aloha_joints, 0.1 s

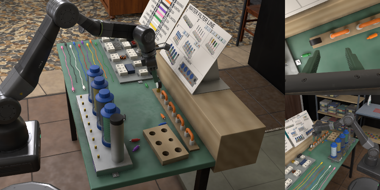R joints -20 48 58 -5 59 32, 727 154 141, 27 2 -96, -17 -98 -6, 56. Torso joints 395. Base. Camera 330 -1166 957, 21 80 -56, 97 -23 2
[-0.346, 0.841, 1.011, -0.089, 1.029, 0.562, 0.51, 0.395, 0.000, 0.000, 0.000]

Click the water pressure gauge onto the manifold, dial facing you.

[-0.382, 0.910, 0.926, -0.102, 1.027, 0.419, 0.51, 0.395, 0.000, 0.000, 0.000]
